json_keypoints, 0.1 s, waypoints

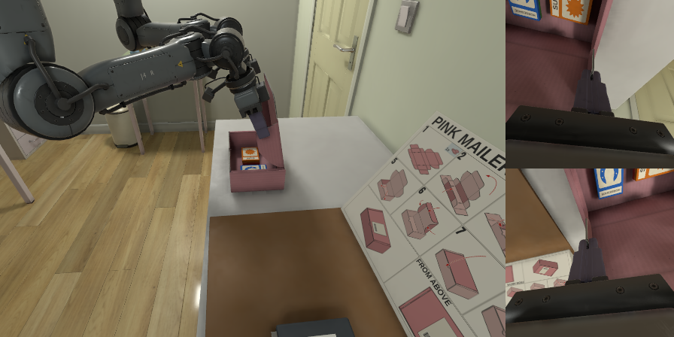R 396 -100 181, 37 -2 -93, 8 100 1, 2. L 401 105 181, 37 0 -93, -2 100 -1, 2. Base. Camera 308 -689 495, 9 81 -58, 99 -10 0
{"right": {"points": [351.0, -97.0, 292.1, 395.0, -110.7, 180.8, 396.8, -89.1, 180.9]}, "left": {"points": [356.0, 105.5, 292.3, 400.8, 116.2, 181.0, 401.1, 94.6, 181.1]}, "base": [0.0, 0.0, 0.000]}

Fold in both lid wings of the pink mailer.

{"right": {"points": [302.9, -94.4, 262.2, 371.0, -107.6, 163.7, 372.3, -87.3, 164.1]}, "left": {"points": [307.4, 110.0, 262.3, 376.5, 118.8, 164.1, 376.5, 98.7, 164.3]}, "base": [-0.1, 0.5, 0.000]}
